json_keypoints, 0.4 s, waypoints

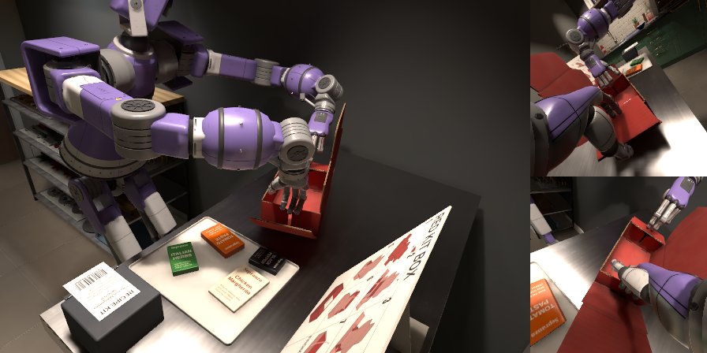R 579 -97 73, 0 -31 -95, -11 95 -31, 0, tips 64 95 80, 24 80 105, 4 84 111, -13 78 106. L 535 200 95, 3 -16 -99, -17 97 -17, 62, tips 15 -8 125, 24 -85 126, 6 -86 125, -10 -40 66. Base. Camera 818 -703 558, -37 78 -50, 89 46 5
{"right": {"points": [579.1, -59.9, 187.6, 579.9, -106.3, 76.5, 577.7, -87.4, 70.3], "thumb": [64.2, 95.4, 79.8], "index": [23.7, 80.1, 105.4], "middle": [4.4, 84.0, 111.4], "ring": [-13.2, 77.6, 105.8]}, "left": {"points": [531.5, 219.7, 213.4, 528.3, 240.1, 88.3, 542.1, 160.3, 101.8], "thumb": [14.7, -8.5, 124.7], "index": [24.0, -85.4, 125.7], "middle": [6.4, -85.7, 125.4], "ring": [-9.8, -40.4, 65.9]}, "base": [0.0, 0.0, 0.000]}

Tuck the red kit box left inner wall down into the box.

{"right": {"points": [578.6, -59.3, 172.8, 578.0, -110.1, 63.6, 575.6, -91.4, 56.8], "thumb": [64.6, 96.0, 79.1], "index": [24.4, 84.1, 106.4], "ring": [-14.3, 81.7, 108.0]}, "left": {"points": [525.0, 248.2, 192.2, 527.2, 235.4, 65.2, 540.6, 158.1, 103.1], "thumb": [14.8, -5.8, 124.7], "index": [23.9, -87.9, 125.6], "middle": [6.3, -88.0, 125.3], "ring": [-9.8, -40.4, 66.0]}}
